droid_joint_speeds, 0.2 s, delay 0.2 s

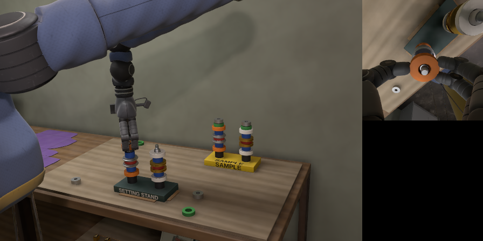R joints 110 39 -119 133 -68 1 -36, 553 -172 166, -1 0 -100, -81 -59 1, 41, tips 0 -31 158, 15 33 161, -15 32 161. Torso joints 789. Base. Camera -484 -818 612, 88 38 -29, 38 -92 -5

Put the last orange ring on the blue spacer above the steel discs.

[0.03, -0.02, -0.06, 0.00, 0.05, -0.01, 0.00, 0.71, 0.000, -0.028, 0.008, 0.000, 0.026, 0.003, 0.000, 0.026, 0.006, -0.002, 0.000, 0.000, 0.00]
